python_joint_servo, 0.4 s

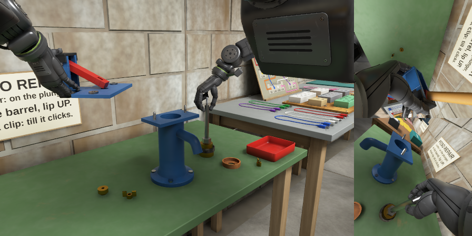R joints 87 43 -114 87 113 -32 -39, 546 -143 182, 0 -2 -100, 39 92 -2, 16, tips 14 26 103, 20 54 105, 5 55 105, -8 36 47, -18 35 42. L joints 98 89 -109 109 119 -38 144, 516 332 349, 75 -66 -7, 12 3 99, 81, tips 13 10 103, 19 -95 102, 4 -94 105, -10 -96 100, -24 -82 89. Torso joints 799. Base. Camera -193 462 414, 81 -52 -27, -55 -84 -2
right.servo_j([1.515, 0.744, -1.996, 1.520, 1.969, -0.552, -0.685])
right.gripper.move(0.016)
right.move_thumb(0.014, 0.026, 0.103)
right.move_index(0.020, 0.054, 0.105)
right.move_middle(0.005, 0.055, 0.105)
right.move_ring(-0.008, 0.036, 0.047)
right.move_little(-0.018, 0.035, 0.042)
left.servo_j([1.717, 1.547, -1.906, 1.906, 2.071, -0.656, 2.516])
left.gripper.move(0.081)
left.move_thumb(0.013, 0.010, 0.103)
left.move_index(0.019, -0.095, 0.102)
left.move_middle(0.004, -0.094, 0.105)
left.move_ring(-0.010, -0.096, 0.100)
left.move_little(-0.024, -0.082, 0.089)
torso.move(0.799)
base.move(0.000, 0.000, 0.000)

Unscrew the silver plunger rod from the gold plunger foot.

right.servo_j([1.602, 0.764, -2.133, 1.752, 0.988, -0.477, 0.761])
right.gripper.move(0.015)
right.move_thumb(0.015, 0.028, 0.104)
left.servo_j([1.726, 1.548, -1.911, 1.905, 2.096, -0.664, 2.514])
left.gripper.move(0.077)
left.move_thumb(0.016, -0.033, 0.103)
left.move_index(0.016, -0.048, 0.106)
left.move_middle(0.004, -0.062, 0.105)
left.move_ring(-0.010, -0.074, 0.105)
torso.move(0.801)
